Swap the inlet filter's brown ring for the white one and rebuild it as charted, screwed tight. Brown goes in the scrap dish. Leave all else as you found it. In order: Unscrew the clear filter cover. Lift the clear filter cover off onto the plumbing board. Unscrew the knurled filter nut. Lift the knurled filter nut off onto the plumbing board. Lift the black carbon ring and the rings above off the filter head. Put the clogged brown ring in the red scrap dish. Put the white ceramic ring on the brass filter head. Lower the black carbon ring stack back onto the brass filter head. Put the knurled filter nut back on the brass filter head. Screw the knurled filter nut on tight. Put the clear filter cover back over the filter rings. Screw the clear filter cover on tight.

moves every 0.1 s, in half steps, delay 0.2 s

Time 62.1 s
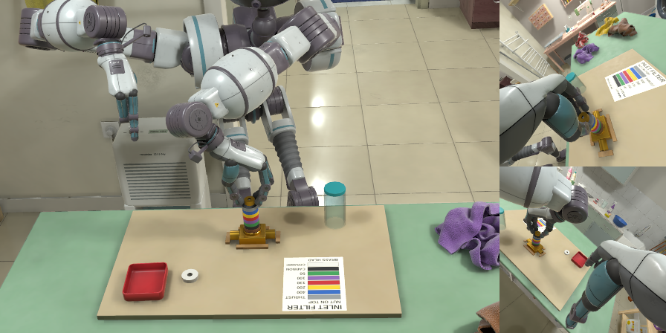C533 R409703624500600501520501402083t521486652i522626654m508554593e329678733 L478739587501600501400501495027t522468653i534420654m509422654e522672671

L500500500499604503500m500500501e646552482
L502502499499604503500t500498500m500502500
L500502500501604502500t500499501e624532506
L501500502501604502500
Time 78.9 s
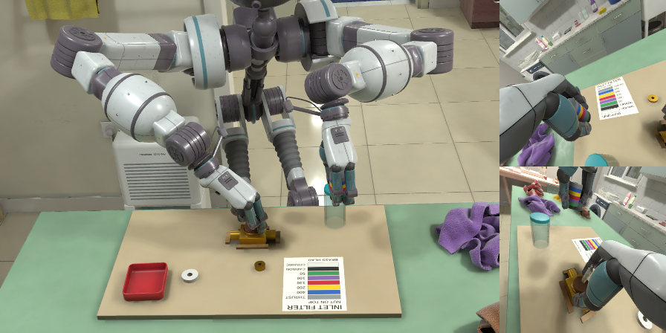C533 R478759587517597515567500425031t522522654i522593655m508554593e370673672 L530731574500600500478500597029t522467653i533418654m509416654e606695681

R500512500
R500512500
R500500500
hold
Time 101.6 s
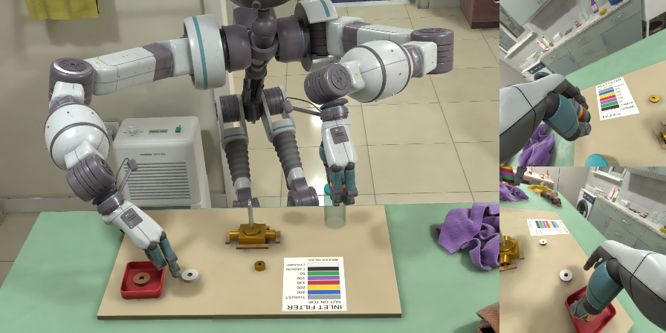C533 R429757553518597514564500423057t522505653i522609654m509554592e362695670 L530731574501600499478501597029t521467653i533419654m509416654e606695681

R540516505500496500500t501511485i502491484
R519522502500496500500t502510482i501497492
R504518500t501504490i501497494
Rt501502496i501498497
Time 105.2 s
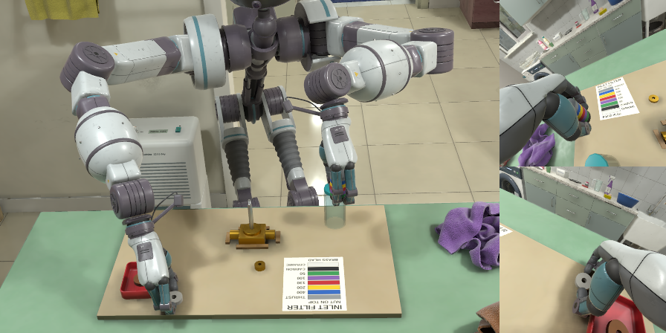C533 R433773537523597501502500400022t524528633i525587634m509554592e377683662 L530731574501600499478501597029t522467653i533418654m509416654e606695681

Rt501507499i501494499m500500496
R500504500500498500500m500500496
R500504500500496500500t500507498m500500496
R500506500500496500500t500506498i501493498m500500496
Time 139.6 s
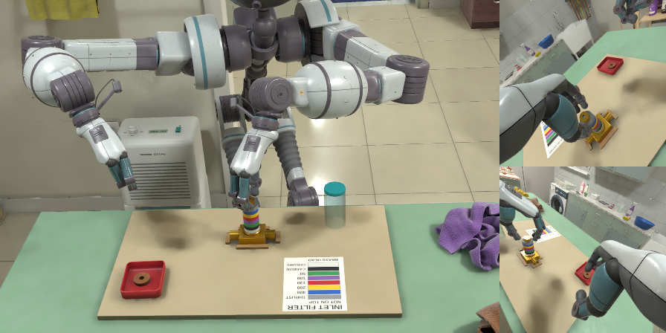C533 R408726591521597508537500407030t524524633i525593635m508554593e333690710 L478739587500600501534499594037t522471653i534414654m509413654e586708668

L498496501498388496500t500494499i499502500m500502500e394464477
Re498506501 L496500500498386496500t500498500i500501500e383434487
L497500499500386496500t500499500i501500500m500501500e371402499
L500492500500386496500t500495499i500502499m500502499e366422501
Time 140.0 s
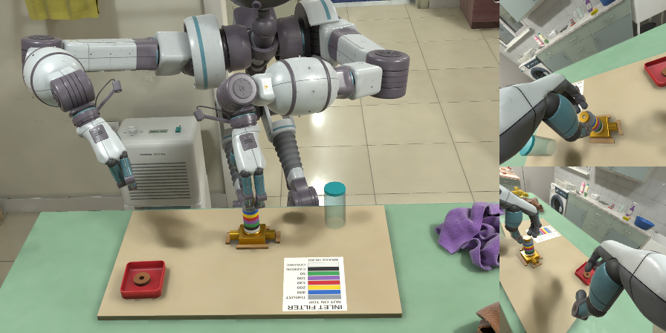C533 R408726591521597508537500407030t524524633i525593635m508554593e333691710 L478739587498600501461499592033t522468653i533414654m509414654e570701664

L501494502500388496500t500499500i500501500m500501500e367458503
L500502500500396496500t500497500i500503500m500504500e367452514
L501500497500404496500e367436527
L502494499500416496500t500497500i500503500m500504500e371446532
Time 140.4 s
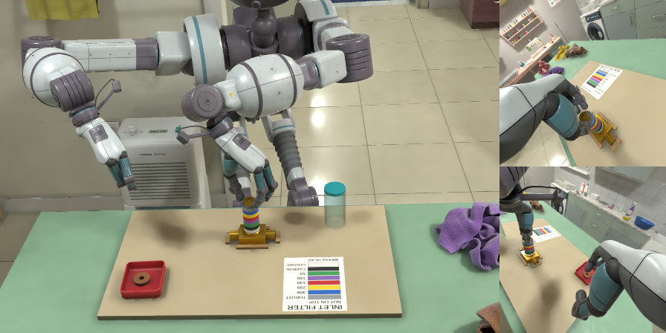C533 R408726591521597508537500407030t524524633i525593635m508554593e333691710 L478739587498600500407498536028t522464653i534416654m509416654e546688664

L501492502501430497500t500502500i500503500m500504500e384468530
L500492500499454498500i500503500m500504500e418484523
Li500503500m500504500e461494512
L502498499500496500500i500503500m500504500
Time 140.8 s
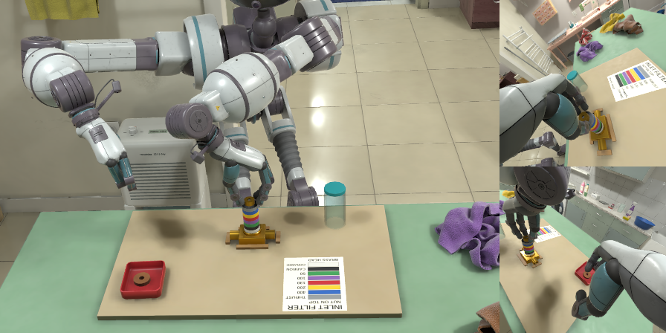C533 R408726591521597508537500407030t524524633i525593635m508554593e333691710 L478739587500600501403500475024t521465653i534419654m509421654e520677669

L500500500i500503500m500504500
Li500503500m500499500
L498502501500512500500i500504500
L500502500500534500500e539482495
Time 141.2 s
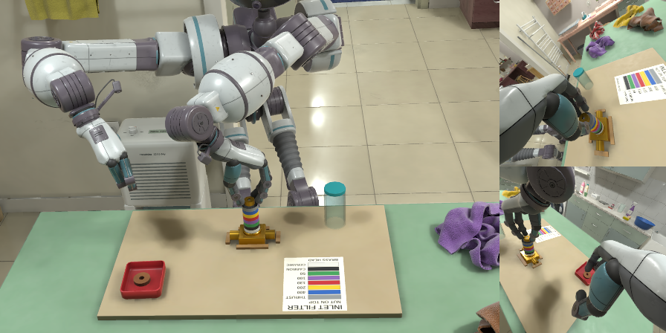C533 R408726591521597508537500407030t524524633i525593635m508554593e333691710 L478738587500600500406500466021t521466653i534423654m509425654e516677670

L503502501500562500500t500498500i500499500m500501500e583482489
L501502502501590502500t500493499i499502499m500504499e622494482
L500500500501608502500t501489497i499504498m500506498e646520477
L500498500501612502500t501489497i499505498e653538481
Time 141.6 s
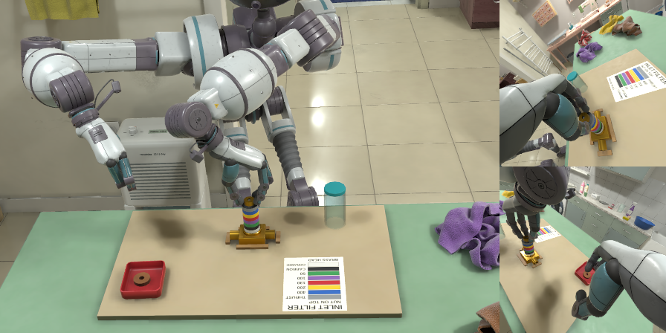C533 R407726591521597508537500407030t524524633i525593635m508554593e333691710 L478739587501600500401501489021t522466653i534425655m509424654e524674670

L502498499499612503500t501490498i499506499m500506498
L502498499499612503500t500490498e640520507
L501498502499614503500
L501500502501614502500
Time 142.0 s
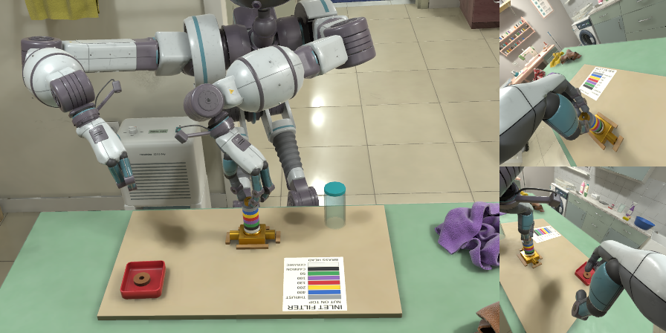C533 R408726591521597508537500407030t524524633i525593635m508554593e333691710 L478739587501600501422500562016t522462652i533426654m509426654e552678667

L503500501502610504500e612534518
L502500499502604504500
L503500501502598504500e577548513
L502502499502590504500
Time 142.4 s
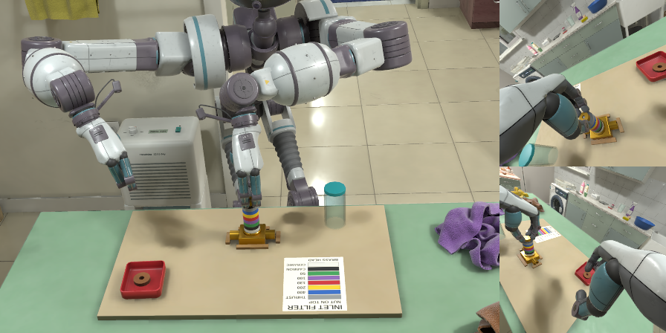C533 R408726591521597508537500407030t524524633i525593635m508554593e333691710 L478739587502600500490500600015t522462653i534426655m509426654e577684670

L502502499502584504500
L502504499502582504500
L502502499502582504500e505558491
L499502498503580501500
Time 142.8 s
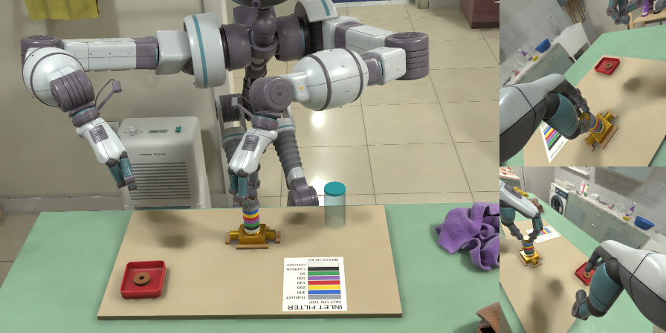C533 R408726591521597508537500407030t524524633i525593635m508554593e333690710 L478738587501600500553500585015t522462653i534426655m509426654e588694671

L499502498503582501500t500496499i500503499m500503499e457578474
L499504498503588501500t500501500i500499500m500499500
L502506499503588501500e422558470
L500504500504576500500t500501500
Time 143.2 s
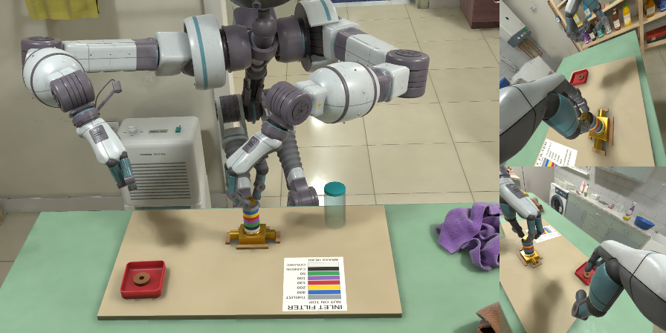C533 R408726591521597508537500407030t524524633i525593635m508554593e333691710 L478738587501600499591500542015t522461653i534426655m509427654e586707668

L498506501504554500500t500501500i499500500m500499500
L500504500502510499500t500502500i500499500m500498500
L501504502501464497500t500506500i500494500m500493500
L503500501501432497500t500510500i500489499m500488500e564492518
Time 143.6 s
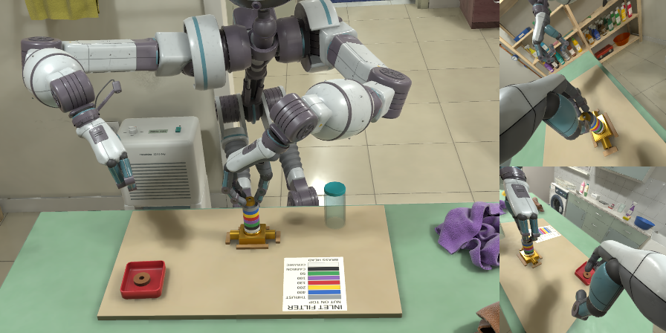C533 R408726591521597508537500407030t524524633i525593635m508554593e333691710 L478738587499600499600501491018t522463653i534424655m509425654e572715663

L501500502500418500500t500507500i500490499m500491500
L498500501498414501500t500502500i500495500e567466524
L498502501498414501500
L498498501498416501500
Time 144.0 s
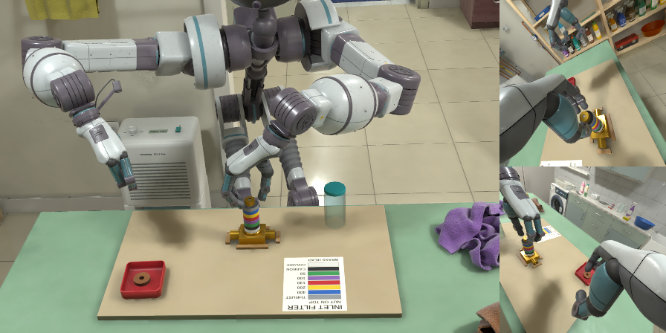C533 R408726591521597508537500407030t524524633i525593635m508554593e333691710 L479738587501600500596499529037t522472653i534414654m509414654e581713666

L498500501499416503500i500501500e511482506
L498500501498414501500e492498497
L498500501498410501500
L497498499497404499500
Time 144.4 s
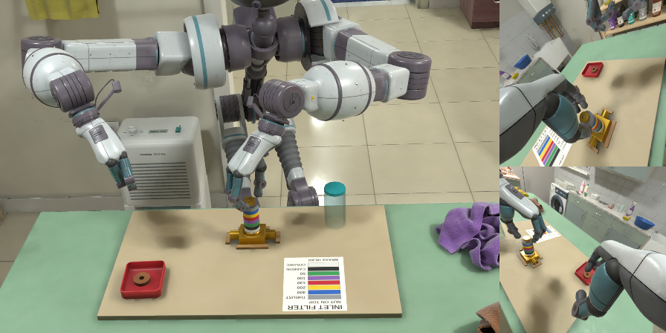C533 R408726591521597508537500407030t524524633i525593635m508554593e333691710 L478738587501600501563499578037t522471653i534413655m509413654e588706669

L496498500497398499500i500501500m500501500
L496500500499392498500i500499500m500499500e418460481
L497500499499388498500t500497500i500502500m500501500
L497500499500386496500t499500500i500501500e382436485
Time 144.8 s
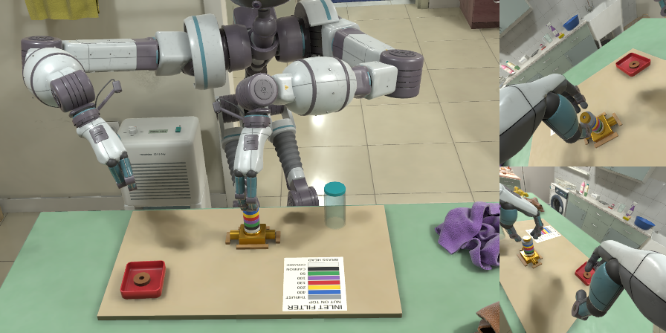C533 R408726591521597508537500407030t524524633i525593635m508554593e333691710 L478738587499600501501499600037t522471653i534414655m509414654e581703667

L498500501500386496500t499497500i500503500m500503500e374404500
L500496500499386494500t500497500m500502500e365418504
L500494500500386496500t500500501i500501500m500501500e364462502
L498500501501394497500t500498500i500503500m500503500e369468509
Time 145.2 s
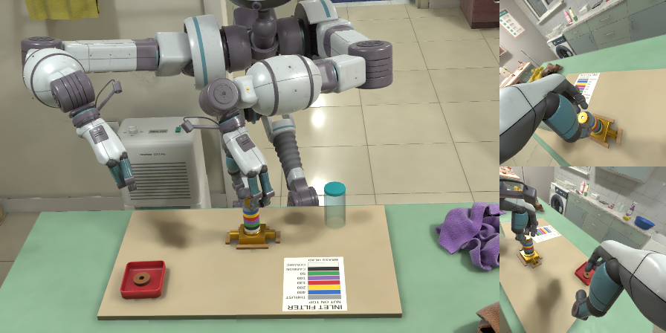C533 R408726591521597509537500407030t524524633i525593635m508554593e333691710 L478739587498600501429498571034t521470653i534415655m509415654e559690664

L500502500501402497500t500496500i500505500m500504500e369450522
L500498500500414496500t500495500m500504500e369448531
L498494501500428496500t500496500i500505500m500504500e379468530
L498492501499452498500t500501500i500505500m500504500e414482523
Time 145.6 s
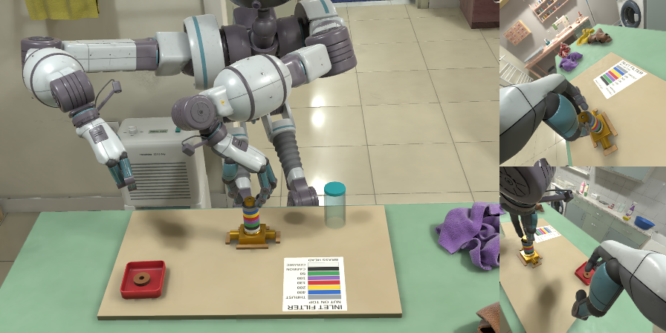C533 R408726591521597509537500407030t524524633i525593635m508554593e333691710 L478740587499600501400499503028t521467653i534419655m509418654e534681666

L500496500500478500500i500505500m500504500e459494512
L502500499500494500500i500501500m500505500
Li500499500m500505500
Lt500497499i500503499m500500499
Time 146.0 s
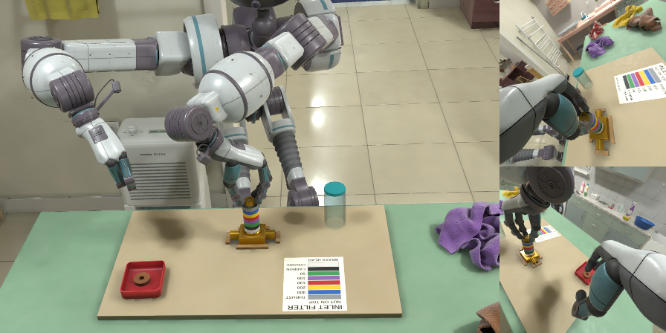C533 R407726591521597509537500407030t524524633i525593635m508554593e333691710 L478739587500600500406500467021t521465653i534424655m509423654e516677670

L498500501500512500500t501493499i499505499m500501499
L500502500500532500500t501490498i499506498m499503498e539482497
L502502499500560500500t500493499e577482490
L502502499501588502500t500493498m500504498e615494481
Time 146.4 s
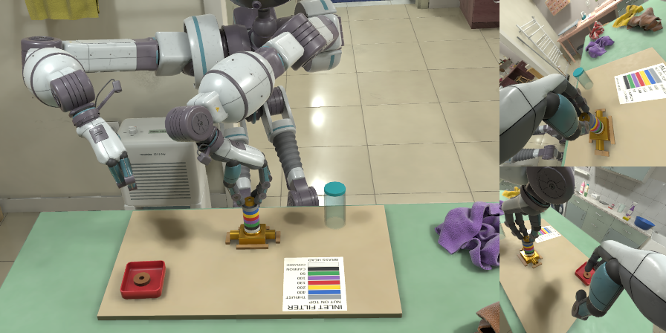C533 R408726591521597508537500407030t524524633i525593635m508554593e333691710 L478739587500600500405500469019t522464653i534425655m509424654e517676670

L501500502501606502500t500492498i499505499e645516478
L501500502501612502500t500490498i499505499m500504499e652538479
L500500500499612503500i499506498
L500500500499612503500t500489497i499507498m500505498e637520504
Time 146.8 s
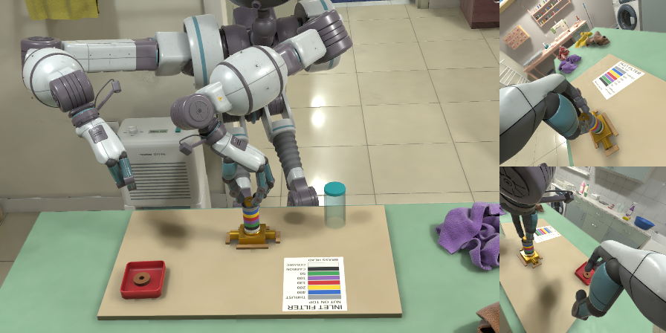C533 R408726591521597508537500407030t524524633i525593635m508554593e333691710 L478739587501600501403500525016t522462653i534426654m509425654e537675668

L501500502499614503500m500505498
L503502501501614502500
L503502501501612502500e617538518
L502504499502606504500
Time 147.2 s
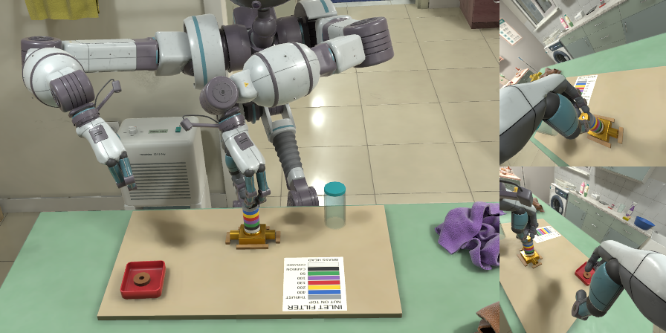C533 R408726591521597508537500407030t524524633i525593635m508554593e333691710 L478738587501600500451500587014t522461653i534427654m509426654e565680668

L502504499502598504500e578552512
L504504498502590504500
L502504499502586504500
L502506499502582504500e522560496
